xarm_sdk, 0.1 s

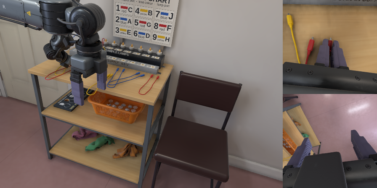R 524 -105 233, 0 0 -100, 0 -100 0, 94. L 40 370 18, 9 78 -62, 99 -12 0, 10. Base. Camera 869 -522 564, -34 78 -52, 89 45 9
right.set_servo_cartesian([523.7, -104.9, 232.7, 179.9, 0.0, 0.0])
right.set_gripper_position(850)
left.set_servo_cartesian([40.4, 370.1, 18.4, -179.9, -52.0, 83.3])
left.set_gripper_position(95)
base.move(0.0, 0.0, 0.0)

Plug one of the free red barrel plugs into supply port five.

right.set_servo_cartesian([523.9, -105.2, 232.9, 179.9, 0.0, 0.0])
left.set_servo_cartesian([41.3, 370.7, 20.0, -180.2, -51.4, 83.8])
left.set_gripper_position(0)
base.move(-0.1, 0.0, 0.0)
